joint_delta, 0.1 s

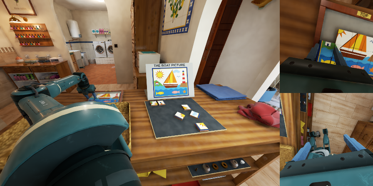R joints 161 37 -125 90 -38 106 -136, 357 -214 398, 0 0 -100, 0 -100 0, 110. L joints 91 119 -97 63 -89 65 5, 98 828 35, 16 28 -94, 87 -49 1, 49. Torso joints 351. Base. Head 57 30. Camera 79 76 444, 47 73 -50, 84 -55 0

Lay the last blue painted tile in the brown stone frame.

L499502500505499499504494 B500500500
